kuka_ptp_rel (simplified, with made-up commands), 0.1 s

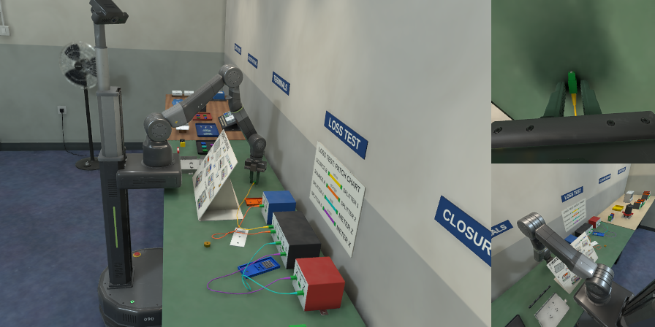R joints -10 63 86 0 31 -50, 565 24 13, 0 0 -100, 87 -49 0, 22. Torso joints 544. Base. Camera 100 -1841 923, 20 90 -39, 98 -19 6

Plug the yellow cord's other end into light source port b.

GRIP(0.0)
